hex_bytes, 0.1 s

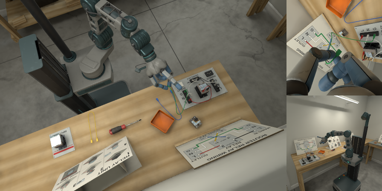R 55 877 408, 46 70 -55, 77 0 64, 0, tips 0 -9 157, -23 0 98, 0 10 156, -127 0 135. Base. Camera 1996, -7 92 38, 100 7 0

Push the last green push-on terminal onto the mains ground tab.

800800800800800800FFF800800800800800800800800800800800800800800800
